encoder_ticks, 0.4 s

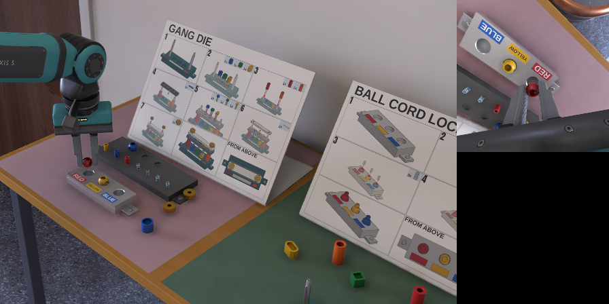R joints 10 -10 121 0 69 -45, 527 -84 57, 0 0 -100, -58 82 0, 19. Camera -413 -825 837, 77 35 -54, 43 -90 3
2164,1936,3419,2047,2834,1532,19

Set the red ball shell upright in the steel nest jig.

2165,1944,3440,2047,2806,1531,0
